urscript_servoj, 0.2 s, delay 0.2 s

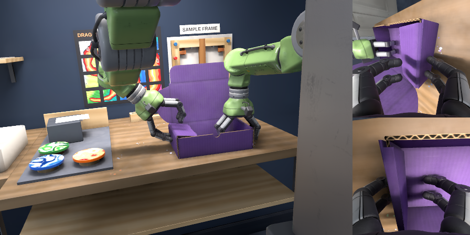R joints -10 16 29 38 32 -99 -50, 563 -103 0, 1 3 -100, -1 100 3, 45, tips 18 -30 130, 18 30 130, -18 31 131, -18 -30 131. L joints 8 15 32 34 78 -107 -69, 573 95 70, 3 -70 -72, 2 72 -70, 49, tips 19 40 146, 18 -25 129, -18 -26 130, -18 40 147. Torso joints 813. Base. Camera -223 229 320, 95 -16 -26, -18 -98 -6
servoj([-0.1786, 0.2809, 0.5019, 0.6656, 0.5562, -1.7262, -0.8737]) # right
rq_move(165) # right
set_thumb([0.018, -0.030, 0.130]) # right
set_index([0.018, 0.030, 0.130]) # right
set_middle([-0.018, 0.031, 0.131]) # right
set_ring([-0.018, -0.030, 0.131]) # right
servoj([0.1464, 0.2638, 0.5658, 0.5977, 1.3573, -1.8602, -1.2032]) # left
rq_move(156) # left
set_thumb([0.019, 0.040, 0.146]) # left
set_index([0.018, -0.025, 0.129]) # left
set_middle([-0.018, -0.026, 0.130]) # left
set_ring([-0.018, 0.040, 0.147]) # left
set_torso([0.813])
set_base([0.000, 0.000, 0.0000])

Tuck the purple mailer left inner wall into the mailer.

servoj([-0.1856, 0.2937, 0.4776, 0.6509, 0.5313, -1.7017, -0.8685]) # right
rq_move(138) # right
set_index([0.018, 0.043, 0.136]) # right
set_middle([-0.018, 0.029, 0.132]) # right
servoj([0.0860, 0.2270, 0.5877, 0.6514, 1.2028, -1.8038, -1.1634]) # left
rq_move(166) # left
set_thumb([0.019, 0.037, 0.146]) # left
set_index([0.018, -0.023, 0.128]) # left
set_middle([-0.018, -0.024, 0.128]) # left
set_ring([-0.018, 0.036, 0.146]) # left
